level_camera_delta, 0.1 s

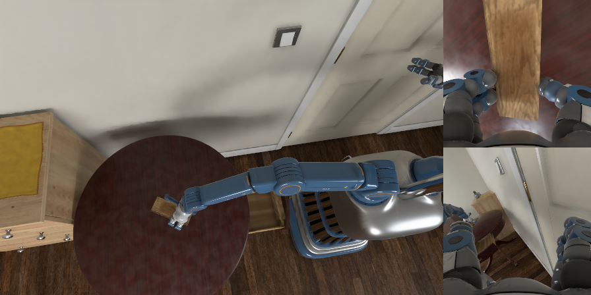R 760 802 617, -97 7 24, 25 43 87, 115, tips 0 -72 116, 15 70 117, -15 70 117. L -167 1072 128, -38 92 -10, 32 23 92, 50, tips 0 36 109, 15 -34 111, -15 -38 111. Camera 1890, 0 93 36, 100 0 0

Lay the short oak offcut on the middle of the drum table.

R501521500 L500520500500500500485t500484493i500515493m501521489
